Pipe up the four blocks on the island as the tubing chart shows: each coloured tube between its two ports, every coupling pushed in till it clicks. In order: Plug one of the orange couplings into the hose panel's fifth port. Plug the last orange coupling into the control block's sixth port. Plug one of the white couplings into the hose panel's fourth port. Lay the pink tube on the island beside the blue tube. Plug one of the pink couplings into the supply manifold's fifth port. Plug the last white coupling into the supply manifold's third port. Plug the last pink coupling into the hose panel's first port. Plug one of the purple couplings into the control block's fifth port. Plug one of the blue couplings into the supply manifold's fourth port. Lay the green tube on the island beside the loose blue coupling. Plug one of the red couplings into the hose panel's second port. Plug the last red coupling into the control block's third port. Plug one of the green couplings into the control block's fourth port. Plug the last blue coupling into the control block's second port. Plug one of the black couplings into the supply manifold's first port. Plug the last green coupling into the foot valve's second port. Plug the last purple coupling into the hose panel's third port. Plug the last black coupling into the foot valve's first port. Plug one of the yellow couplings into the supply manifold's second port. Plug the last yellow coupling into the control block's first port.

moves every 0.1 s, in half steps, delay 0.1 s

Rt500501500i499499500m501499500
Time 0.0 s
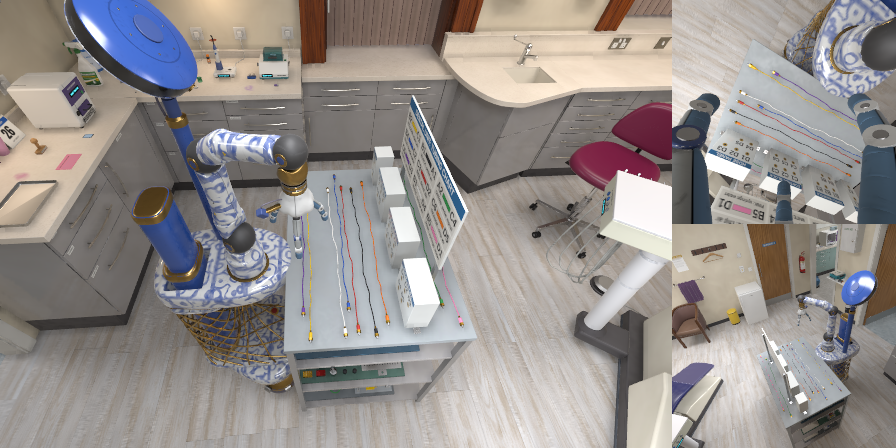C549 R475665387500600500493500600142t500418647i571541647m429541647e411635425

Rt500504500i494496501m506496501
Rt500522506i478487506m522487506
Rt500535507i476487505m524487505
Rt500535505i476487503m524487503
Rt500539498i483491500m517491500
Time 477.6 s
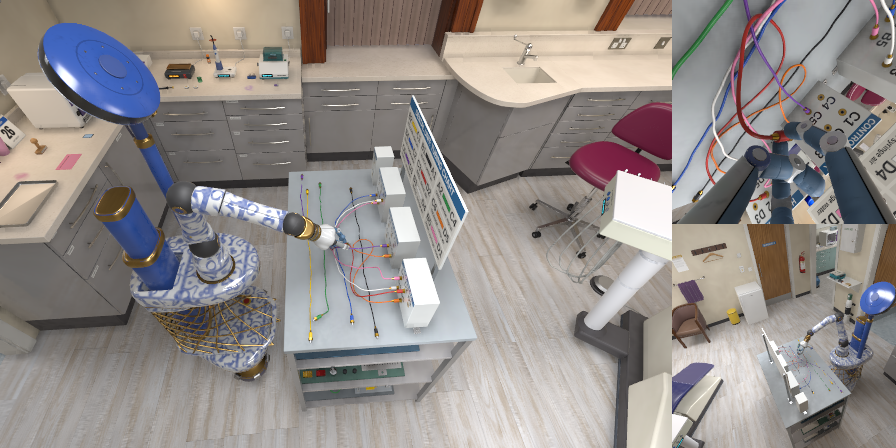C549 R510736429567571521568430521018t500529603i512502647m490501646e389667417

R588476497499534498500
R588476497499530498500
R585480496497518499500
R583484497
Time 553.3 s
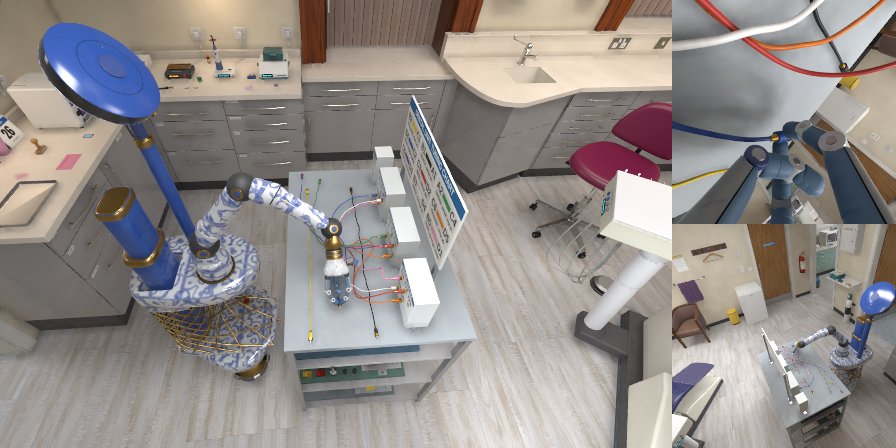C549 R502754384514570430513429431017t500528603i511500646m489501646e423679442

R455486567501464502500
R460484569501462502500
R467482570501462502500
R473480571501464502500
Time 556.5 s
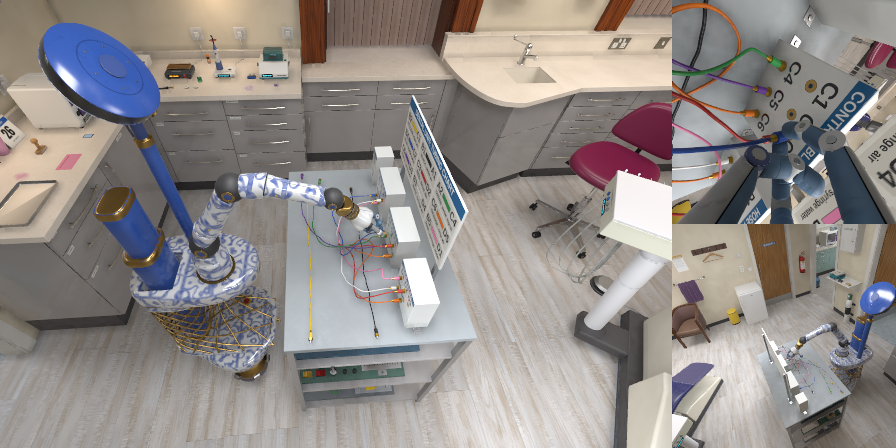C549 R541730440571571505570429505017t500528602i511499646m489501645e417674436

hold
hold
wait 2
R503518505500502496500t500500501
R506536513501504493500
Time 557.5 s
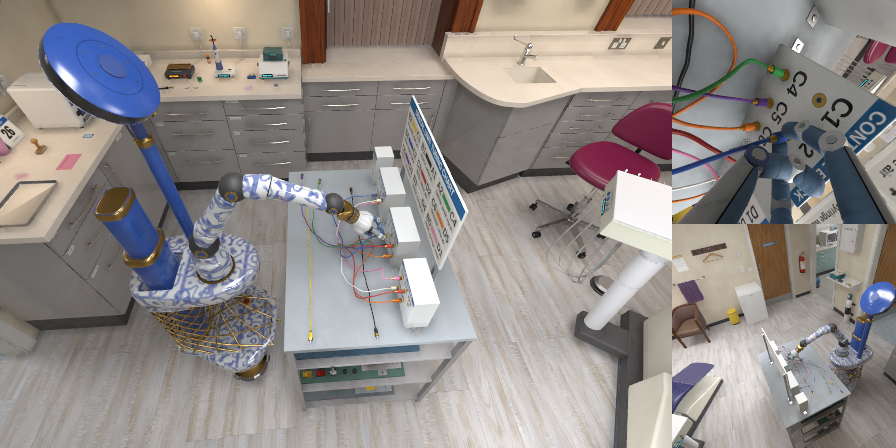C549 R544737443574568504568426503017t500528602i511499646m489501645e419676438

R523498502
R530500503
R522500500
R512500501
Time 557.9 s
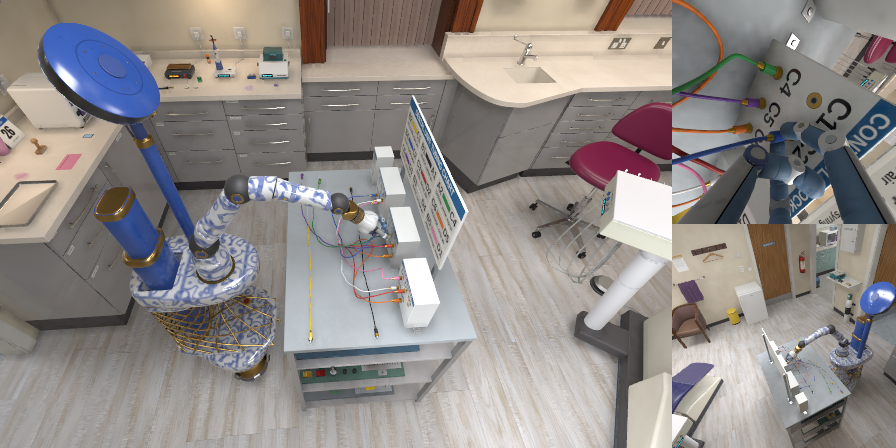C549 R548737443573568504568426503018t500528601i510498644m489497644e423678438

hold
hold
R506498499501498497500
R506496499501496497500
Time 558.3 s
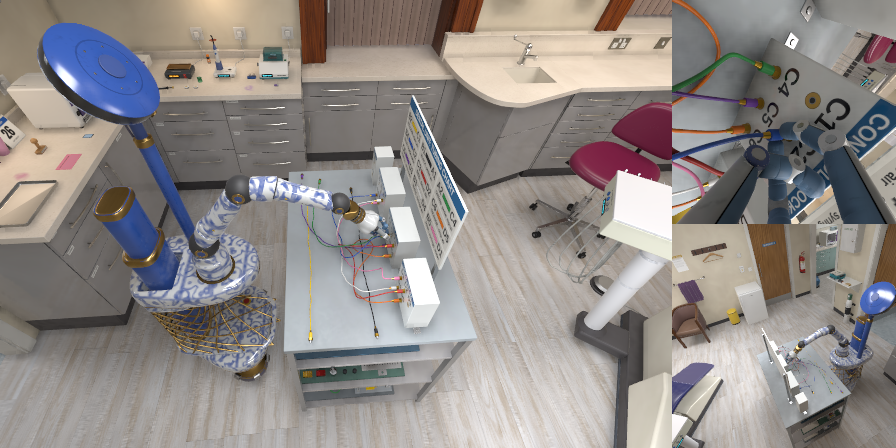C549 R549737443574568504568426503018t500528601i510497644m489496643e423679438

hold
R506498499
R508498498
hold
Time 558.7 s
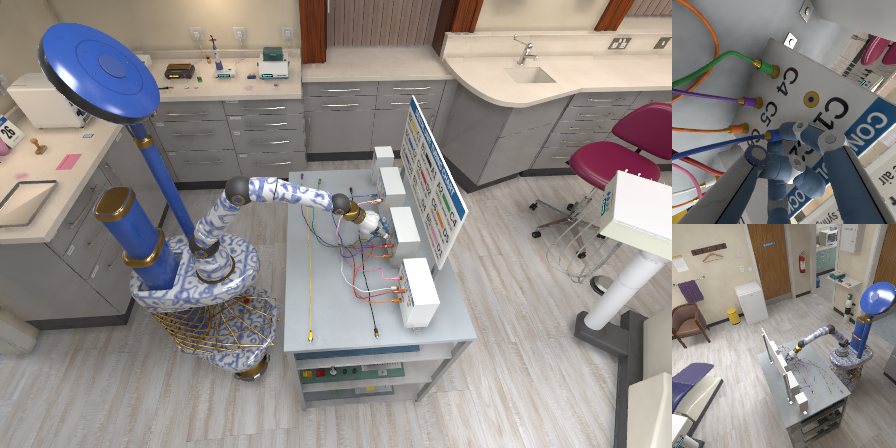C549 R549737443574567505567426504018t500528601i510497644m489495643e423679437

R507500501
R507500501
hold
hold
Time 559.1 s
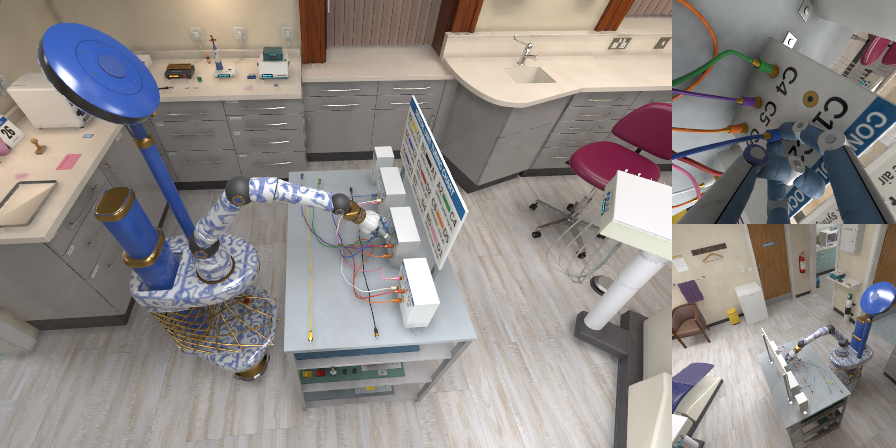C549 R549737443574567505567426504018t500528601i510497644m489494643e424679437

R511498499500498500500
R515498499
R517498498499498498500
R518500500499498498500
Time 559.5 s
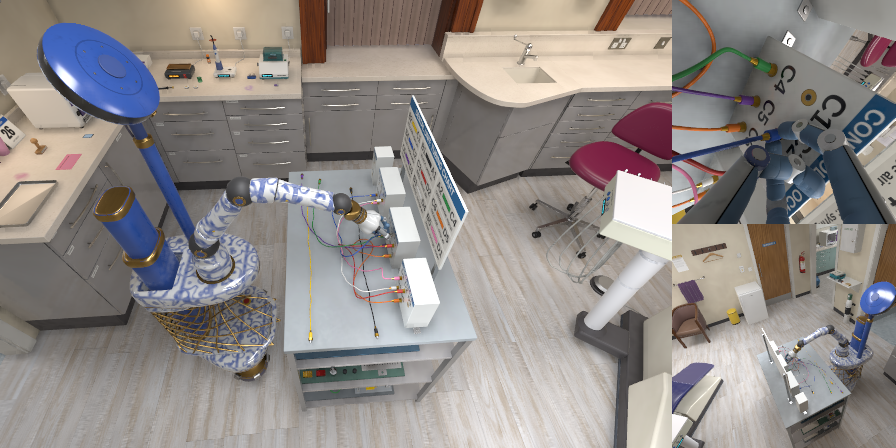C549 R550736443573568506567426505019t500528601i510496643m489492642e424679437

Rm517507494
Rt500500501i483504494m517508495
hold
Rm517509496
Ri486503494m516507494
Ri478503488m523506488
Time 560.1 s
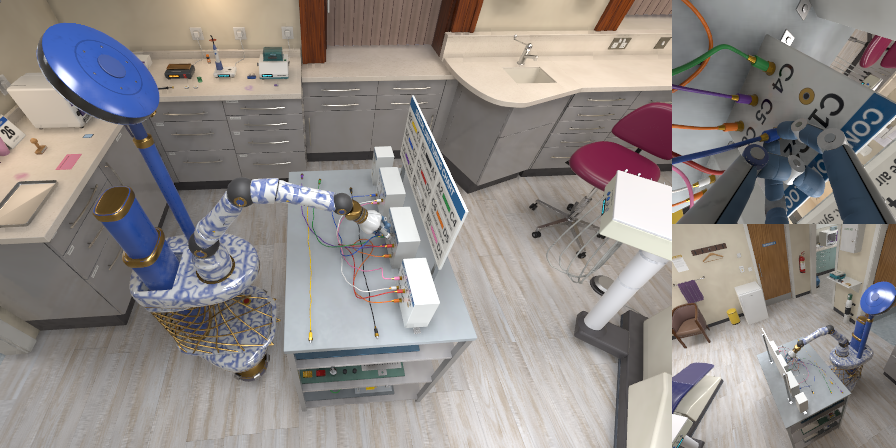C549 R551736443573568506567426506020t500528602i510495643m489491641e425680437

hold
Rt500500499
Rm522507490
hold
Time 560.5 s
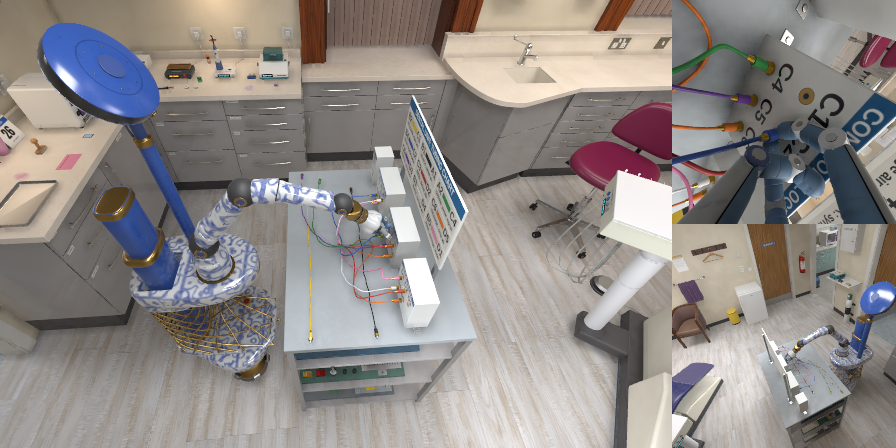C549 R551736443573568506567426506021t500528602i511495642m489490640e425680437

hold
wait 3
R506504499
R504506498
R509506500
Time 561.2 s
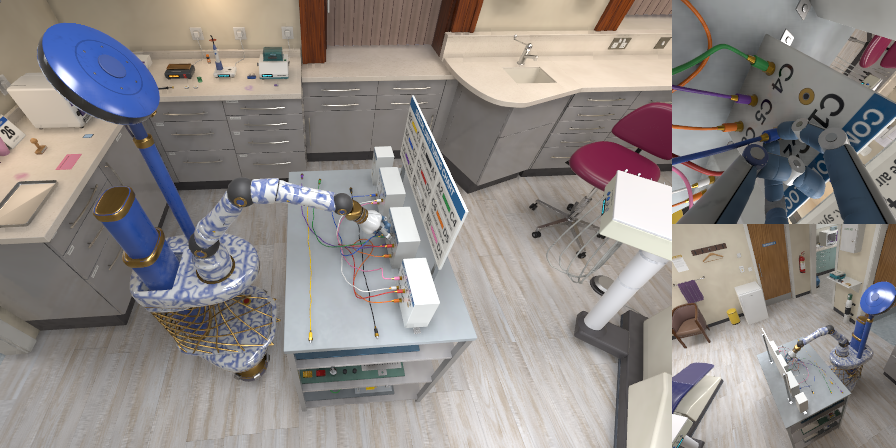C549 R551736443574567506567426506020t500528601i510495642m489490640e425680437

R515504499
R520504499
R520504499
hold
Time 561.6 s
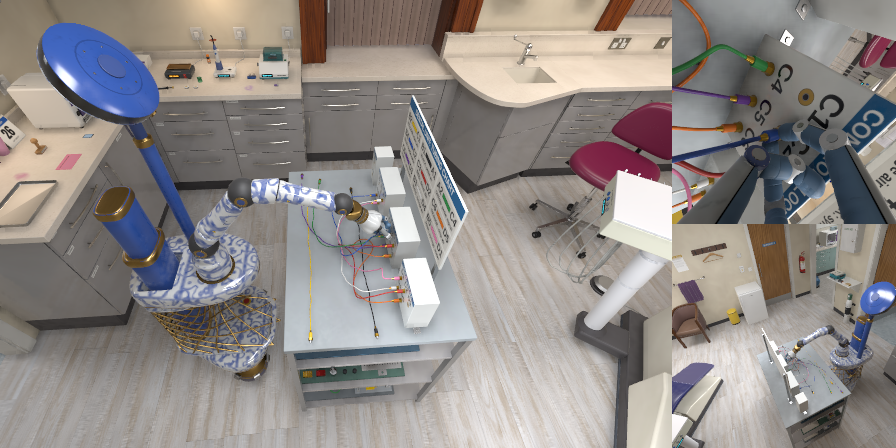C549 R552736443574567506567426506020t500528601i509497641m489489639e426680437

hold
Rt500500501
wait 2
R514506497499498498500
R517506498
R517506498502498499500t500500499
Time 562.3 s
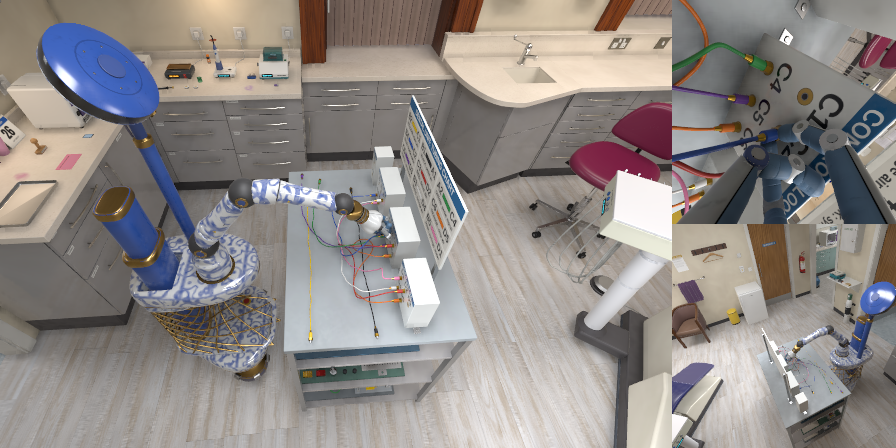C549 R552736443574567507567426507020t500528602i509496641m489488638e426681436

R517506498
hold
hold
Rt500500501
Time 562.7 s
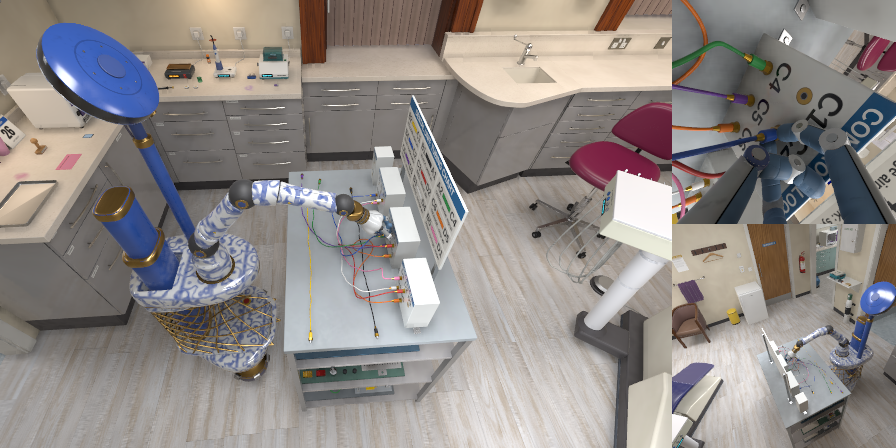C549 R552736443573567508567426507021t500528602i509495640m489487638e427681435

hold
R504504500500500500500
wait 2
Ri480500489
Rt500500499
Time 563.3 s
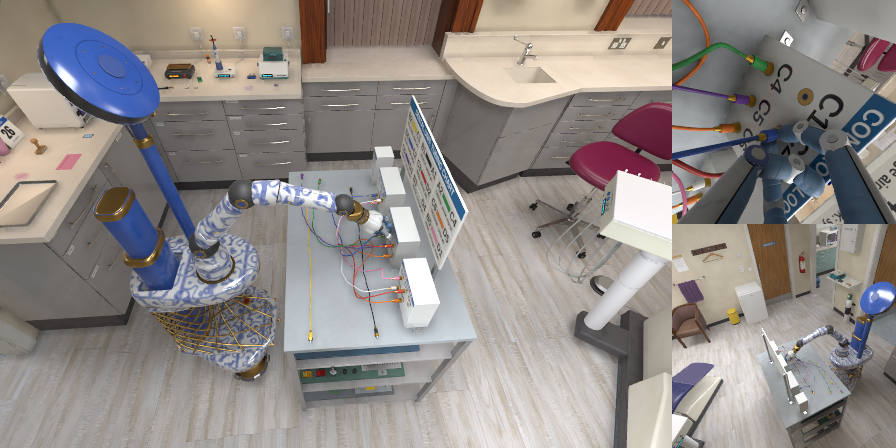C549 R552736443573568508567426507020t500528602i508497641m489488639e426681435

hold
R515504499
R523506497499502498500
R525508497i480501490
R521510498t500500501
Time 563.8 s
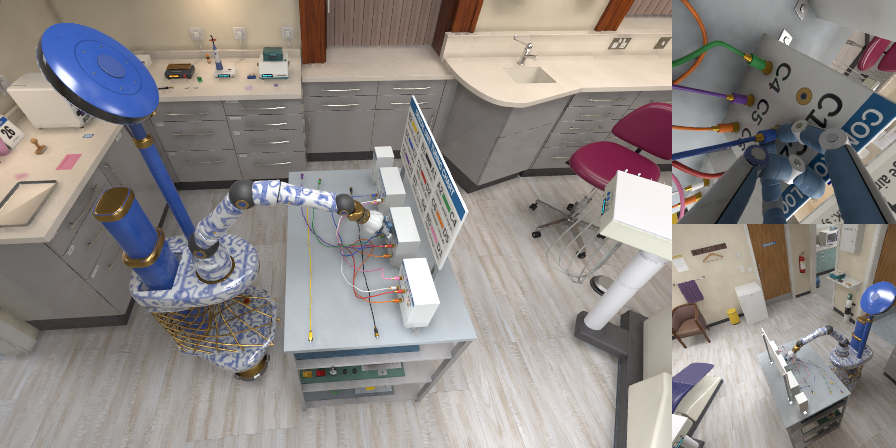C549 R552736443573568508567426507022t500528601i508494639m489486638e427681436

hold
hold
hold
hold
R506504499500500500500t500500499
